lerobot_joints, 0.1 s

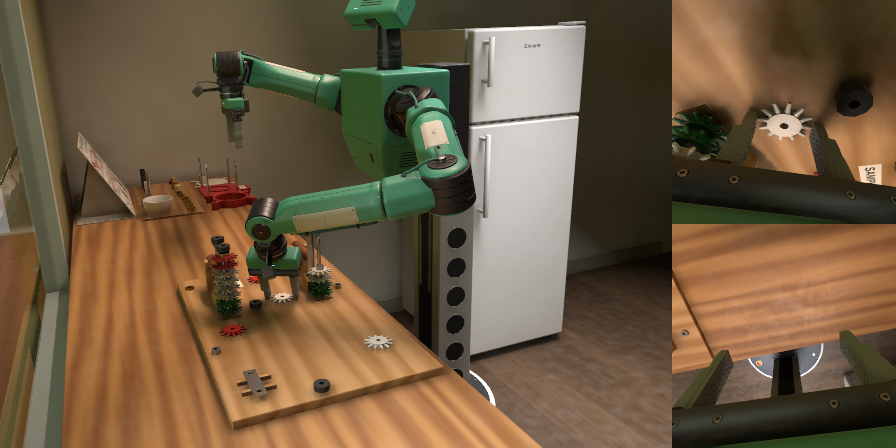R joints 107 32 -90 111 -73 94 -101, 493 -86 310, 0 0 -100, 0 -100 0, 110. L joints 56 69 -71 100 -83 81 -92, 497 391 33, -18 -30 -94, 88 -48 -1, 55. Torso joints 686. Base. Camera 768 1620 580, -30 -91 -30, -94 33 -4
{"right_j1.pos": 107.4, "right_j2.pos": 32.3, "right_j3.pos": -89.6, "right_j4.pos": 111.1, "right_j5.pos": -72.8, "right_j6.pos": 93.7, "right_j7.pos": -100.5, "right_grip.pos": 100, "left_j1.pos": 56.0, "left_j2.pos": 69.2, "left_j3.pos": -70.5, "left_j4.pos": 100.0, "left_j5.pos": -83.2, "left_j6.pos": 80.6, "left_j7.pos": -92.2, "left_grip.pos": 50, "t1.pos": 685.8, "forward.pos": 0.0, "left.pos": 0.0, "turn_left.pos": 0.0}

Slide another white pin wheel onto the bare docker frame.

{"right_j1.pos": 107.4, "right_j2.pos": 32.3, "right_j3.pos": -89.6, "right_j4.pos": 111.1, "right_j5.pos": -72.8, "right_j6.pos": 93.7, "right_j7.pos": -100.5, "right_grip.pos": 100, "left_j1.pos": 56.3, "left_j2.pos": 69.4, "left_j3.pos": -70.3, "left_j4.pos": 100.4, "left_j5.pos": -82.8, "left_j6.pos": 81.1, "left_j7.pos": -92.0, "left_grip.pos": 41, "t1.pos": 685.9, "forward.pos": 0.0, "left.pos": 0.0, "turn_left.pos": 0.0}
